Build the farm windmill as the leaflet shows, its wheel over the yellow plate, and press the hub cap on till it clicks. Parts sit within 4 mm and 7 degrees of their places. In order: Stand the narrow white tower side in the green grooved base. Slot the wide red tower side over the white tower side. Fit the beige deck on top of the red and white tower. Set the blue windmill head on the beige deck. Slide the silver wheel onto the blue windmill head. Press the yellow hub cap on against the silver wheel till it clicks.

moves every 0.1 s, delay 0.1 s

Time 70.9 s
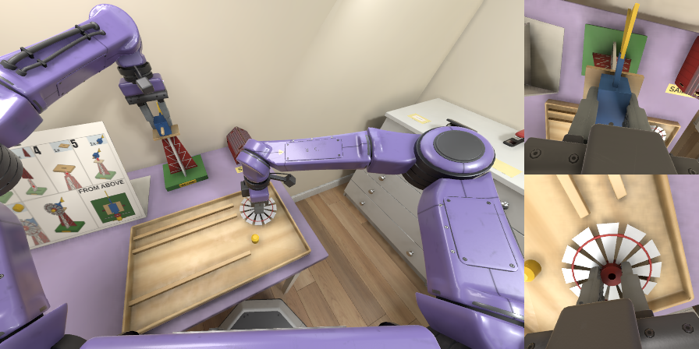C548 R495625324500600500485500599025e574552304 L422575365501600500591500542033e405536285

R500476500
R500469500
R500470500
R500479500
hold
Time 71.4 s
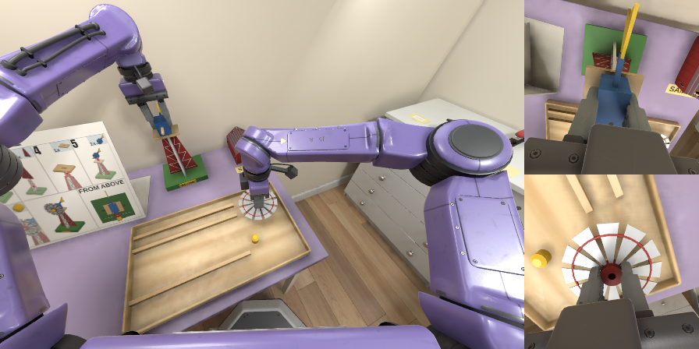C548 R495615324500600500485500599025e575548302 L422575365501600500591500542033e405536285

R500496500
hold
hold
hold
R494496503505498500500
R488492505510496500500
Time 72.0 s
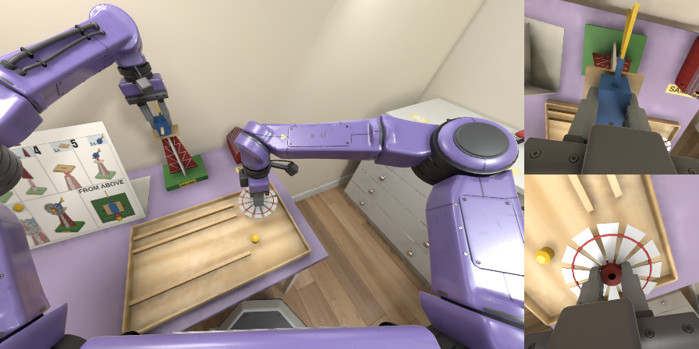C548 R495614324500600501485499599025e575547301 L422575365501600500591500542033e405536285

R481488507515494499500
R478486508518492499500
R475485509520491499500
R473483509521490500500
R472482509522490500500
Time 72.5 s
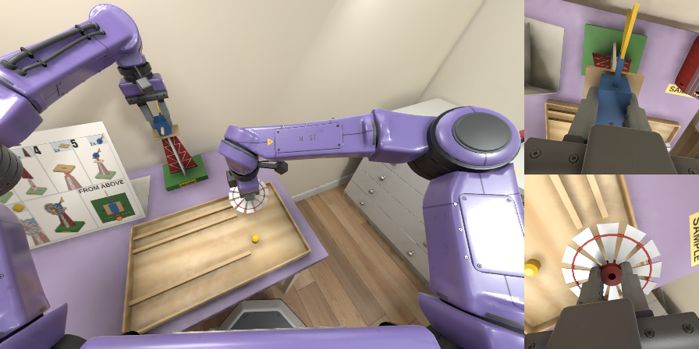C548 R487609327500597523476478594025e569542300 L422575365501600500591500542033e405536285

R472481509522490500500
R471481509522490500500
R471481510522490500500
R471481510522490499500
R471481509522490499500
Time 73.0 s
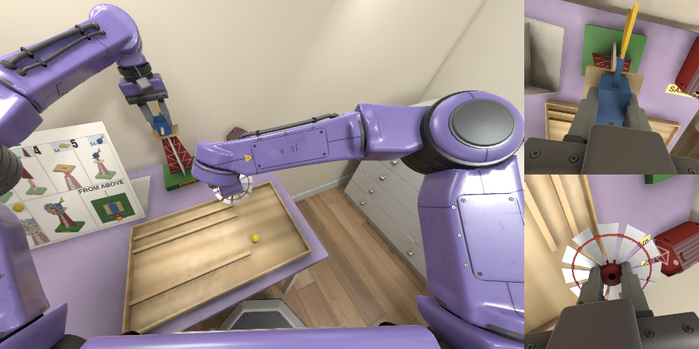C548 R474601331494584554462449577025e559535296 L422575365501600500591500542033e405536285

R471480509523490499500
R471480508523490500500
R471479508523490500500
R471479507522490500500
R470479507522490499500
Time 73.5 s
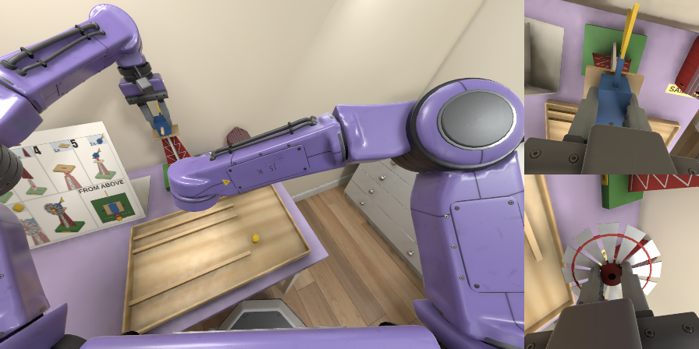C548 R462592335486563576452428550025e549530292 L422575365501600500591500542033e405536285

R470479507522490499500
R470479507522490499500
R471478507522490500500
R471478506522490500500
R470478506523490500500e481503495
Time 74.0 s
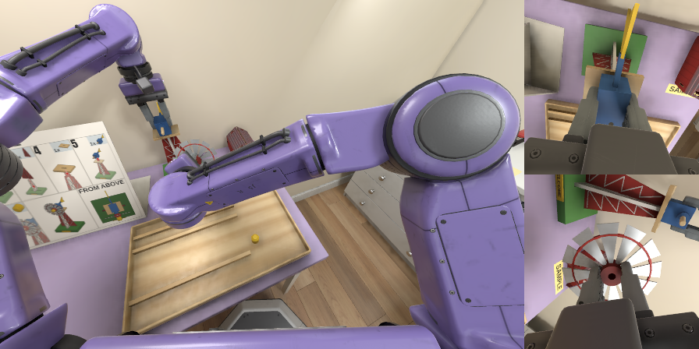C548 R450584338474537589446418519025e540528287 L422575365501600500591500542033e405536285

R470478505523490500500e483508500
R470479506523490499500e485513505
R469479509522490499500e487518509
R468480512520490499500e488524513
R472485518516493500500e492528517
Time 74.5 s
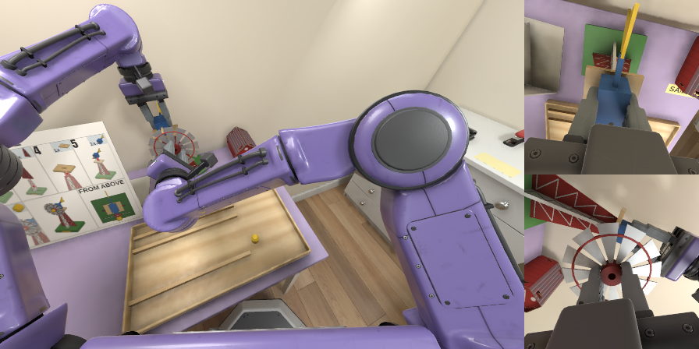C548 R437575341462509592445418485025e533533289 L422575365501600500591500542033e405536285

R478491522510495500500e495528517
R487496518e497521513
R494498510502499500500
hold
hold
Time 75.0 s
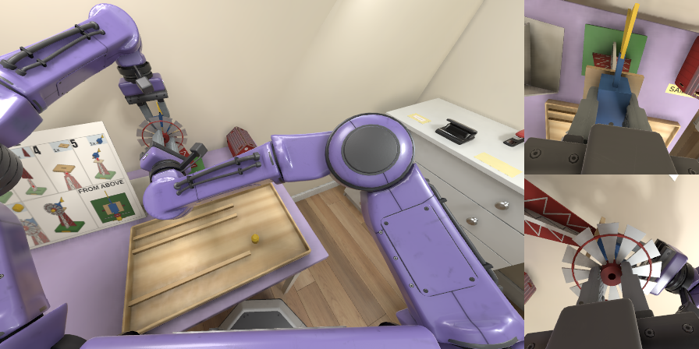C548 R431572347458500591446420475025e532540293 L422575365501600500591500542033e405536285

hold
R498500504
R497500507e501509506
R496500509e501513508
R496501509e503515509
Re501511506
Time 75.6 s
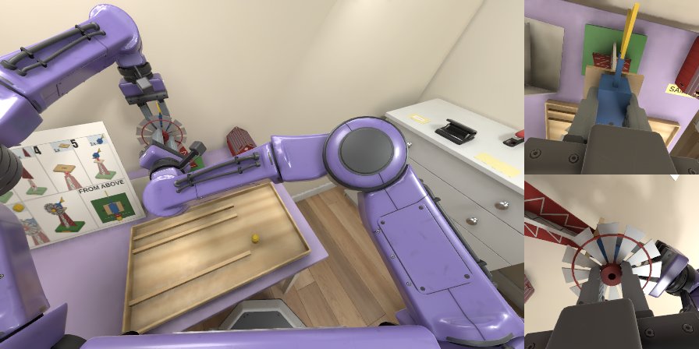C548 R430572349458500591446420475025e532544295 L422575365501600500591500542033e405536285

R499500504
hold
hold
hold
R497500505
R495500510
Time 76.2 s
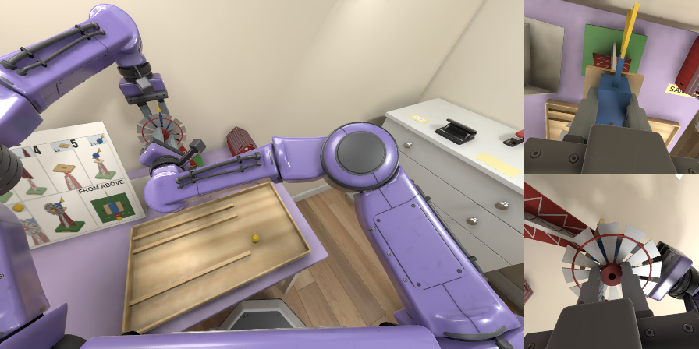C548 R430572350458500591446420475025e532546296 L422575365501600500591500542033e405536285

R493500514499500500500
R494501515
R495501511
hold
R499500502
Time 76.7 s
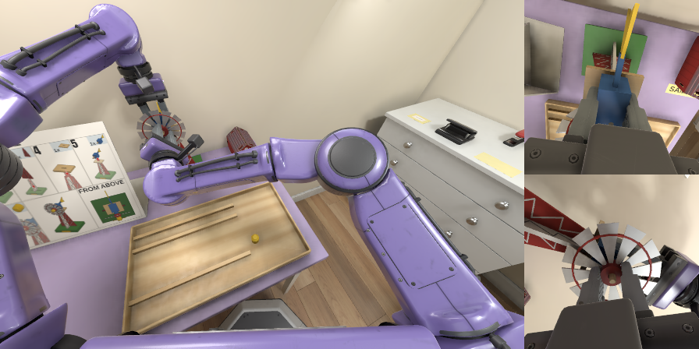C548 R427572355458501591446419476025e531549297 L422575365501600500591500542033e405536285

hold
hold
R500500501500500500515
hold
hold
hold
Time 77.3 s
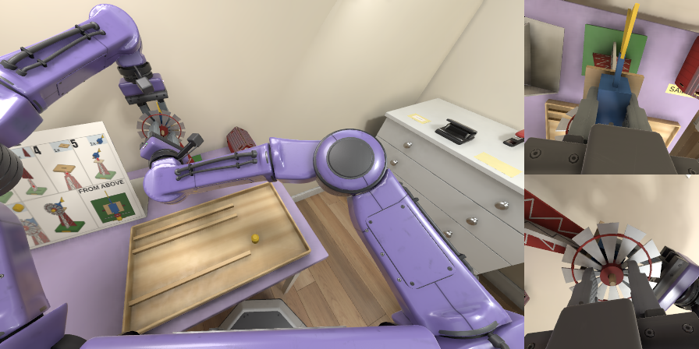C548 R427572355458501591446419476040e530549297 L422575366500600500591500542033e406536285

R504500493
R510501480
R518504469496500499500
R525510464490500496500e522478498
R531516467484500493500
R532519471480500491500
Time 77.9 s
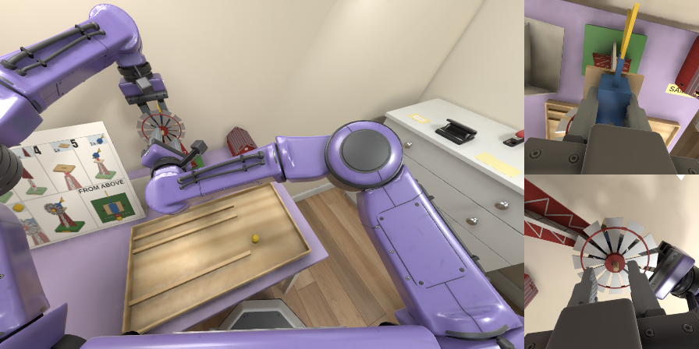C548 R432574347458505591445419479040e535544297 L422575365501600500591500542033e406536285

R533521474478500490500
R532522475478501490500
R532522475478500490500
R532522475478500490500
R533522475477500490500
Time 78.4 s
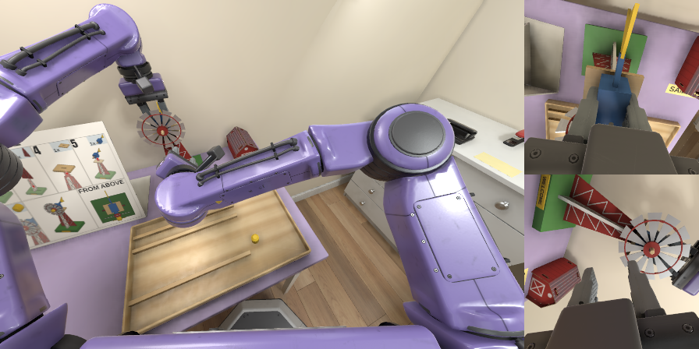C548 R445582336461536585435424502040e547540298 L422575365501600500591500542033e405536285

R533522475477500490500
R533522474477500489500
R533521474477500489500
R533521473477500489500
R533520473477500490500
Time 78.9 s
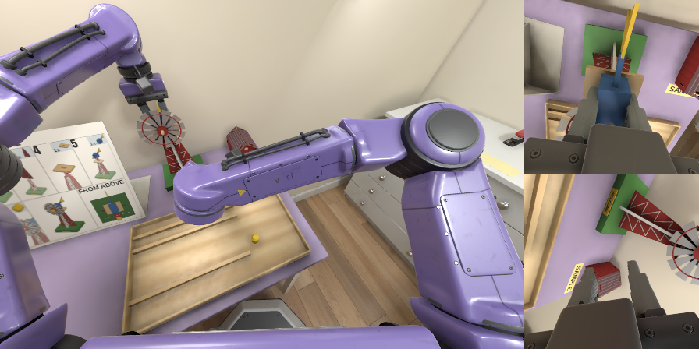C548 R459591326468565569425439523040e558541300 L422575365501600500591500542033e405536285

R534520473477501490500
R534519473477501490500
R534520473477500490500
R534519472477500490500
R534519472477500490500
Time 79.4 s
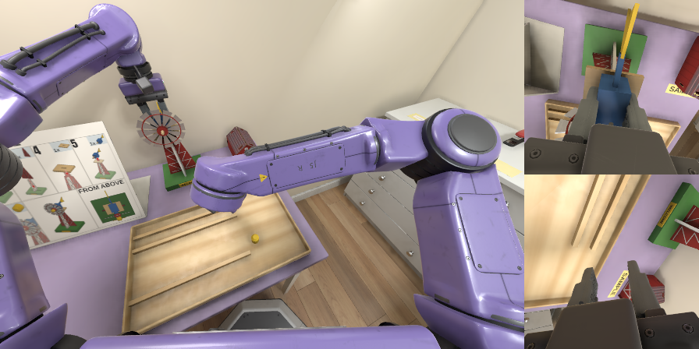C548 R474600314480589542417462541040e568545302 L422575365501600500591500542033e405536285

R534518472477500489500
R533517473478500490500
R530515475480500491500
R528514477482500492500
R524512480484500492500
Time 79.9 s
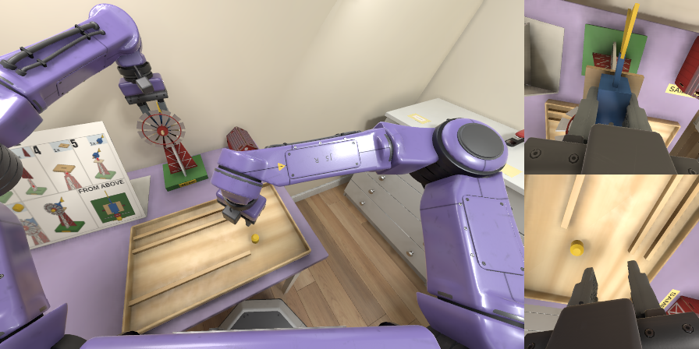C548 R486606304492598516414485548040e574548302 L422575365501600500591500542033e405536285

R519509484487500494500
hold
R505502496
hold
hold
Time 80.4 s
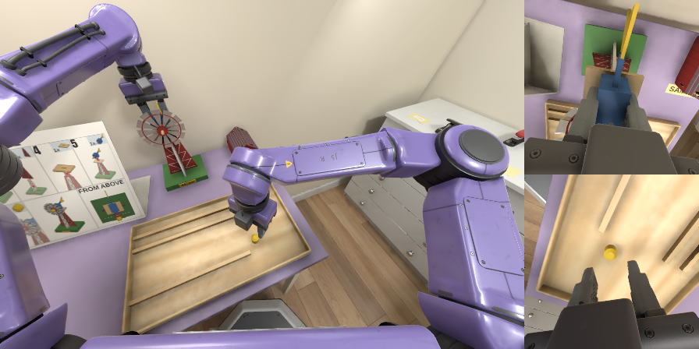C548 R493610299500600500413499549040e577551302 L422575365501600500591500542033e405536285

hold
hold
hold
hold
R500513500
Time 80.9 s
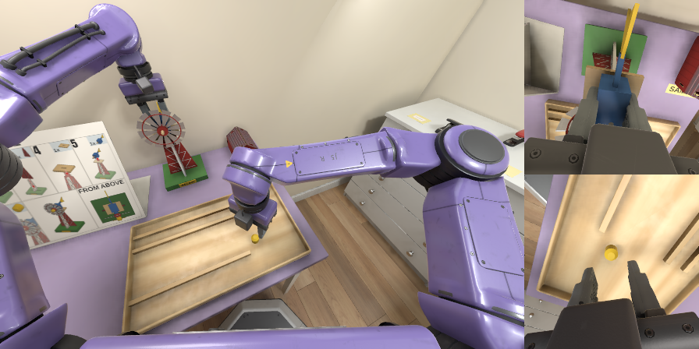C548 R493610299500600500413500549040e577551302 L422575365501600500591500542033e405536285

R500526500
R500537500500500499500
R500540500
R500536500
R501528500
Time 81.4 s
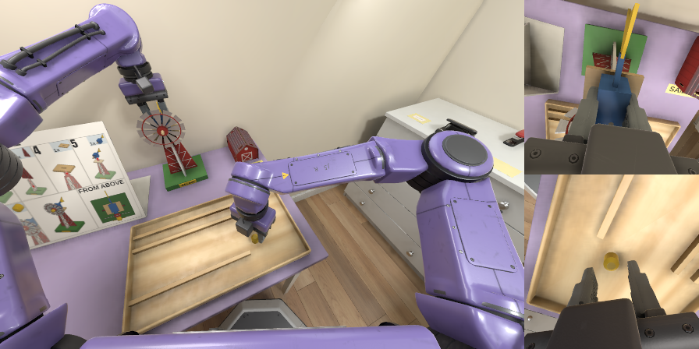C548 R493621299501600500413501550040e576557305 L422575365501600500591500542033e405536285

R501517500
hold
hold
hold
R500500500500500500460
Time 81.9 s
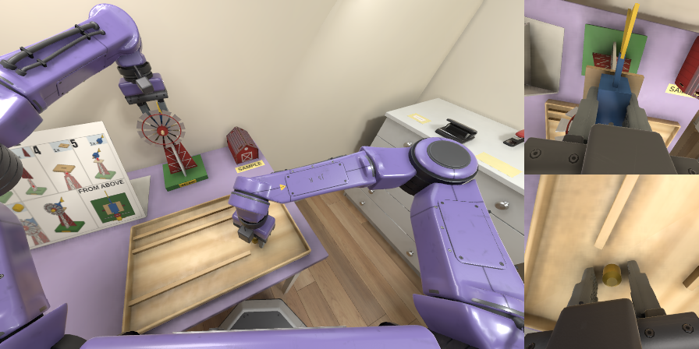C548 R493627299501600500413500549040e576559305 L422575365501600500591500542033e405536285

hold
hold
hold
R499498500
R500488500
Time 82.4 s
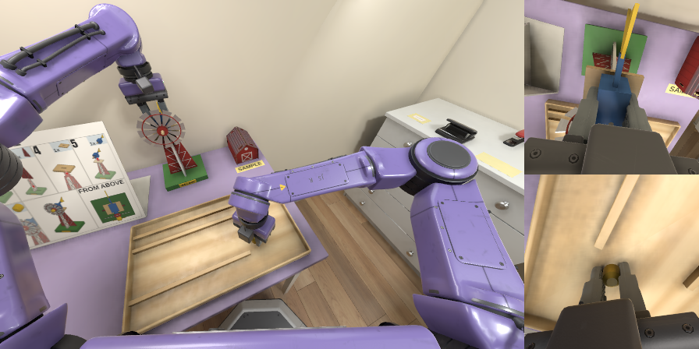C548 R493627299501600500413500549021e576559305 L422575365501600500591500542033e405536285

R500477500
R500469500
R500470500
R500478500
hold
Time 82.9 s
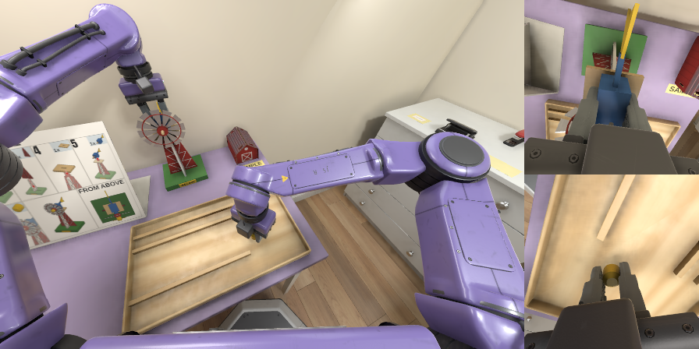C548 R493618299500600500413500550021e576554304 L422575365501600500591500542033e405536285

hold
hold
hold
hold
hold
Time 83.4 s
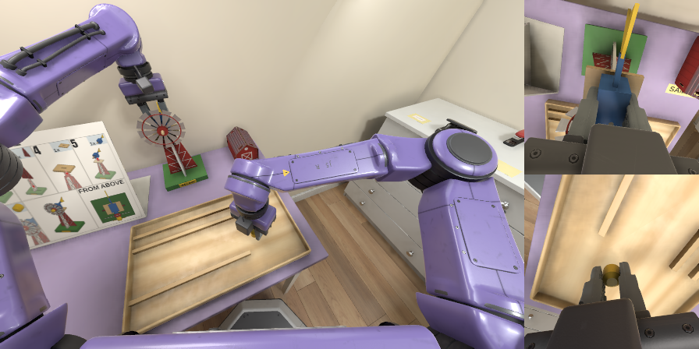C548 R493616299501600500413500549021e576553303 L422575365501600500591500542033e405536285

hold
hold
R493496506504501503500
R485491511509501505500
R478486517514501508500
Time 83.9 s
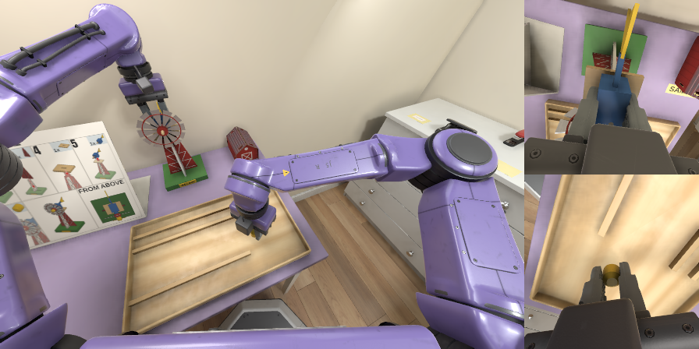C548 R492615299499600502413498550021e576553303 L422575365501600500591500542033e405536285

R473484520517501509500
R470482522519501510500
R469480524520501511500
R468479524521501511500
R468479524521501512500
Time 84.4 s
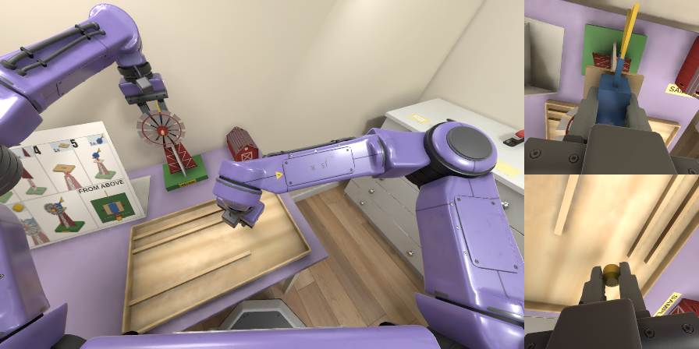C548 R482609307488596524415478548021e572549303 L422575365501600500591500542033e405536285

R467478524521501512500
R468478524521501512500
R468477524521501511500
R468477524521502511500
R468477523521502511500
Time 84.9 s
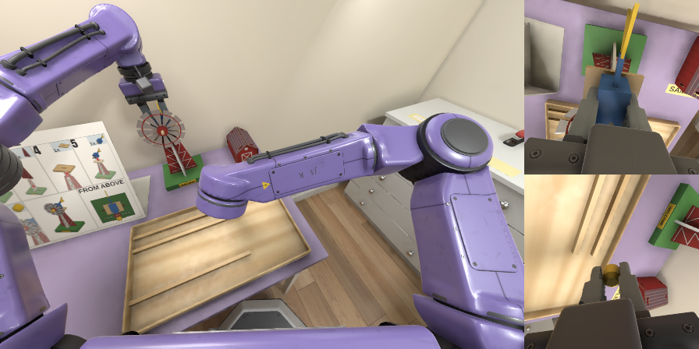C548 R468599318473580553423449538021e564545302 L422575365500600500591500542033e405536285

R468477523521501511500
R469476523522501511500
R469476523522501512500e477490494
R469476522521501512500e475492494
R469476522521501512500
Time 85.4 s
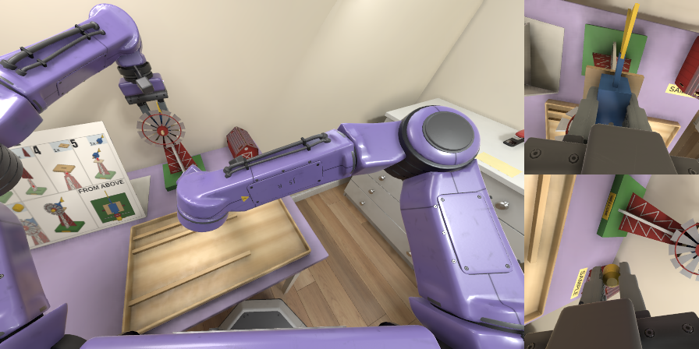C548 R456590326464558573432430523021e557542301 L422575365500600500591500542033e405536285

R470475522521501511500
R470475521521501511500
R470475521521502511500
R470475521521502511500
R469477524521501511500
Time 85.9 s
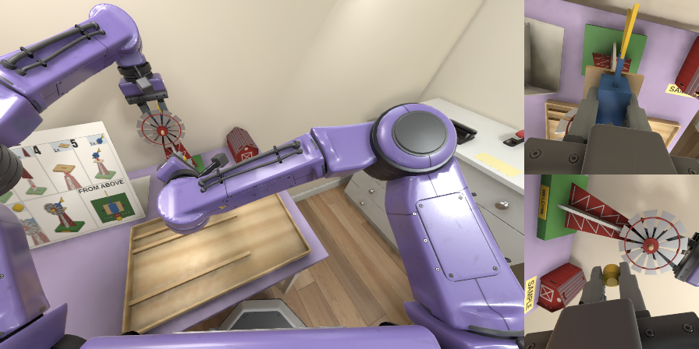C548 R443580335459529586445416501021e545540298 L422575365500600500591500542033e405536285

R470479527519501510500e471515498
R474485529514501507500e478523504
R481491528508501504500
R489496521
hold
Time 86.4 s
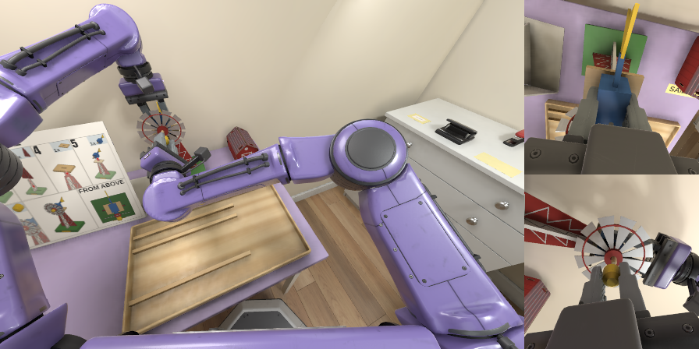C548 R431572346458502591455412482021e535546298 L422575365501600500591500542033e406536285

hold
hold
hold
hold
hold
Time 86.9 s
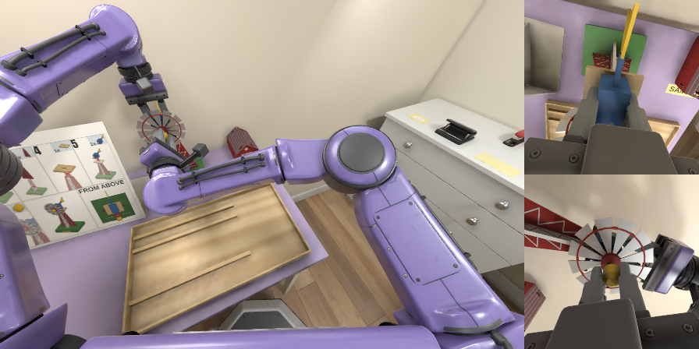C548 R430572349458501591456412481021e534548298 L422575365501600500591500542033e405536285

hold
R499500503
R497501505501500500500
R496501508
R496501508
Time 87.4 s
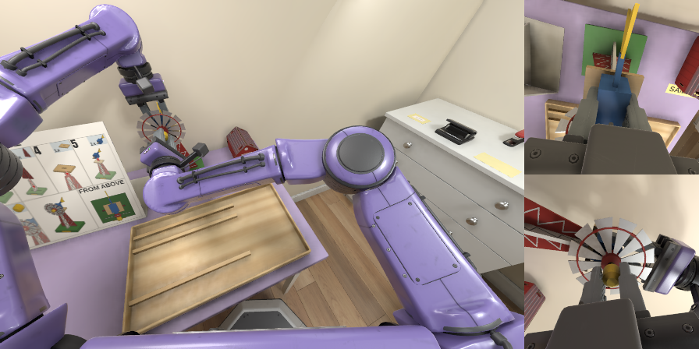C548 R430572349458501591456412481021e533549298 L422575365501600500591500542033e405536285

R497500506
hold
hold
hold
hold
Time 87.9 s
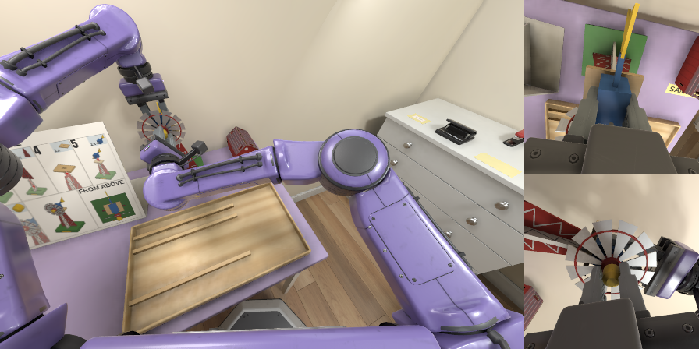C548 R429572352458501591456412480021e532550299 L422575365501600500591500542033e405536285

hold
hold
R499500502
R498500505
R497501506 L501500498
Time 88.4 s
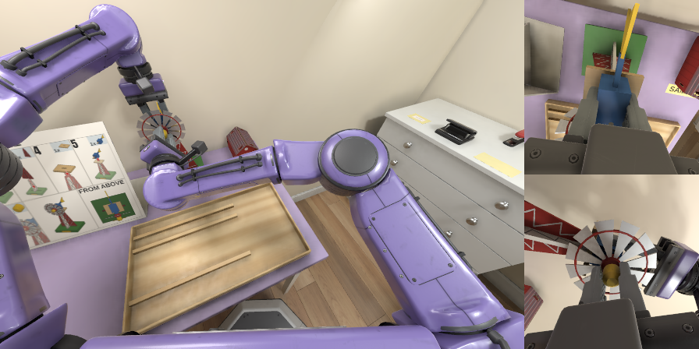C548 R429572352458501591456412480021e532550299 L422575365501600500591500542033e405536285

R497500506 L502500496
R497500507 L504501494
R497500509e500509503 L505501492
hold
hold
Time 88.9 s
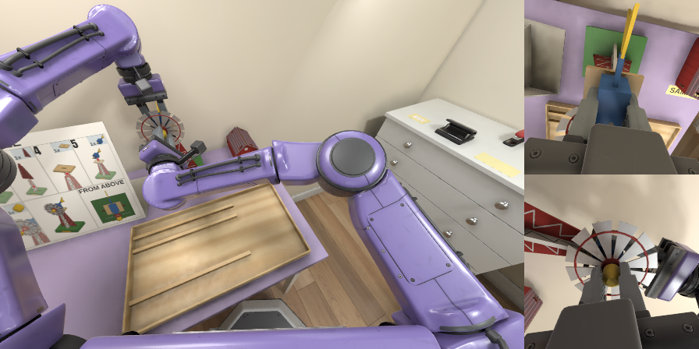C548 R428573352458501591456412480021e532552299 L422575365500600502591500542033e404536284

hold
hold
hold
R500500507500500500500 L504501497
R502500504 L504501499498499499500
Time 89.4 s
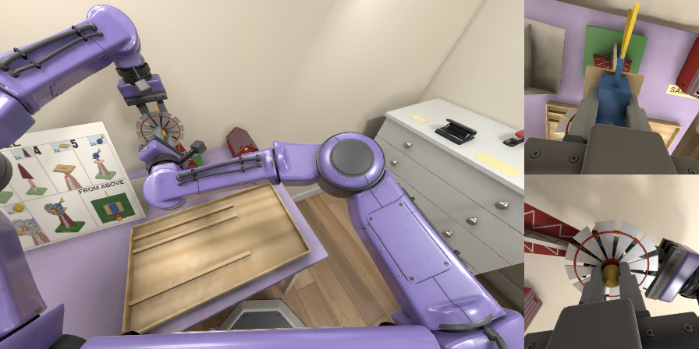C548 R428573352458501591456412480021e532552299 L422575365500600502591500542033e404536283

R502500503500499500500 L502501501
R502500501 L501501502
hold
hold
hold
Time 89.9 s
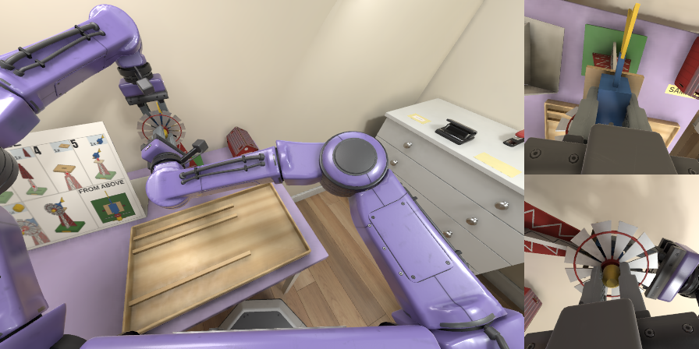C548 R428573352457501590456412480021e533552300 L422575365500600500590500543033e405536284

R501500499500500500515 L500500501500500499514
hold
hold
R500500500
R501500498 L500500499
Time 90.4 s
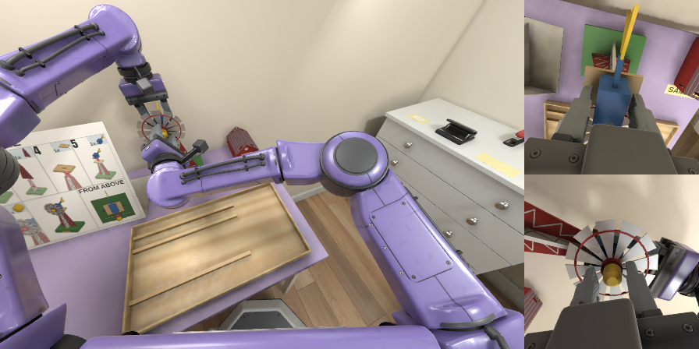C548 R429573352457501590456412480036e534552300 L422575365501600500590499543047e405536284

R506500489
R512500477 L500498500
R522499466 L500488499
R530499461 L500477498500500501500
R533499463 L494467492
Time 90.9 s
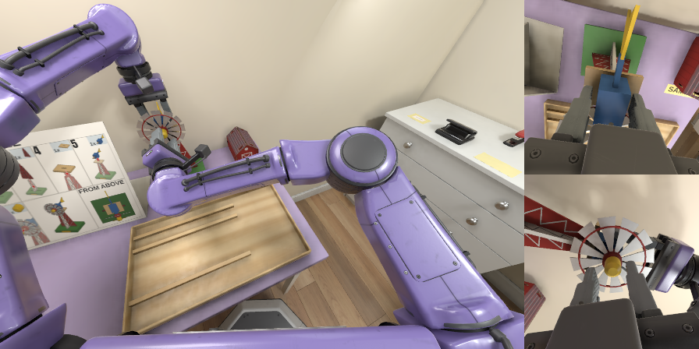C548 R433573345457501590456412480036e538547299 L422574365501600500590499543047e406535284

R531500469 L487464484
R521500480 L476465474
L468467466e476489472
L463469462
L463471461
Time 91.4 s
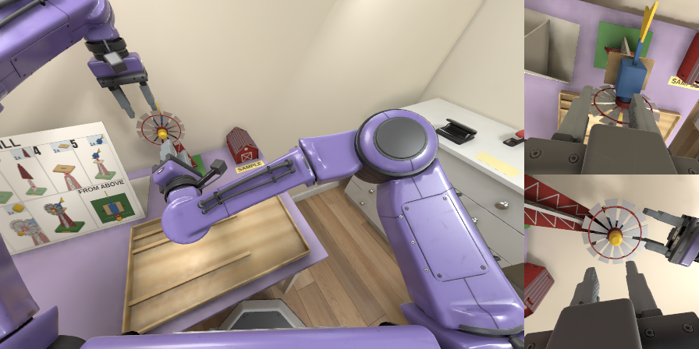C548 R442572335457501590456412480036e544542299 L414559357500600501590499543047e401530276

L468476466
L474480472
L484488482
hold
hold
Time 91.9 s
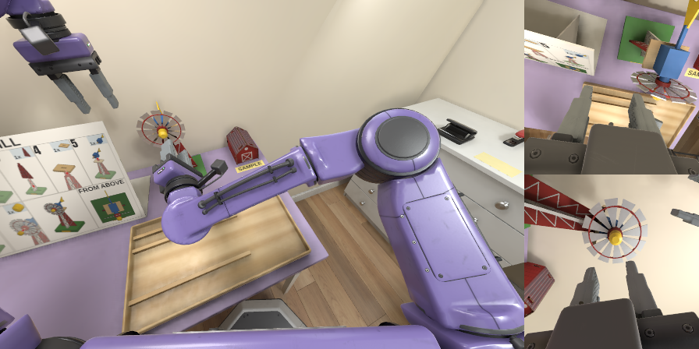C548 R442572335457501590456412480036e544542299 L403551345501600501590499543047e395527267

hold
L500500500
hold
hold
hold
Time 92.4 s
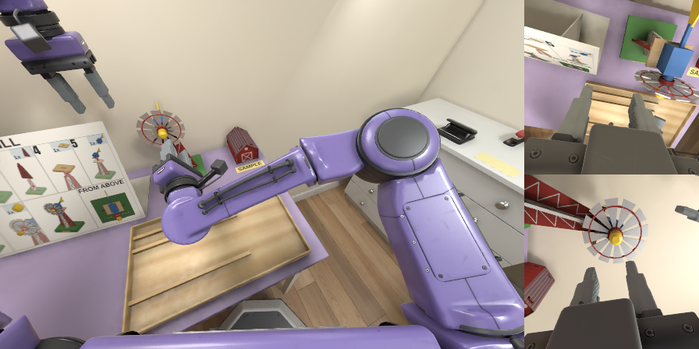C548 R442572335457501590456412480036e544542299 L403550344500600500590500543047e395527267

hold
hold
hold
hold
hold
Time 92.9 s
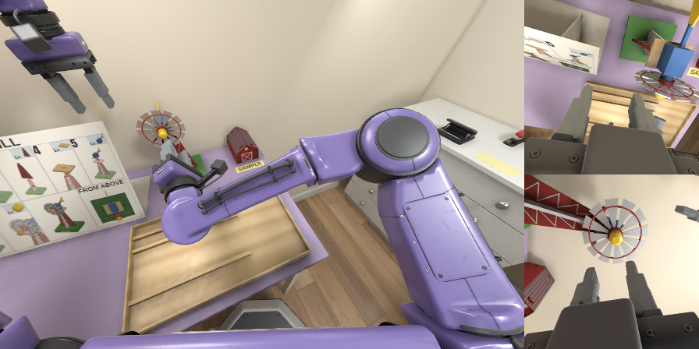C548 R442572335457501590456412480036e544542299 L403550344500600500590500543047e395527267

done
